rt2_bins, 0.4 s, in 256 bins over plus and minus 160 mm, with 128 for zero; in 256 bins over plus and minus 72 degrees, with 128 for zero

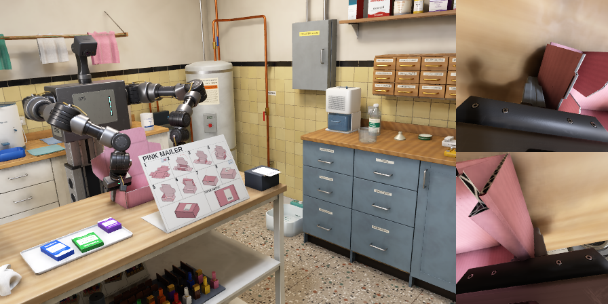R 482 -120 22, -45 0 -90, 0 -100 0, 9. L 518 207 30, 3 -11 -99, 0 -99 11, 0. Base. Camera 1968 -767 643, -72 64 -28, 68 73 -5

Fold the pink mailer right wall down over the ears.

0 128 128 128 128 128 128 236 128 110 152 83 129 127 255 128 128 128
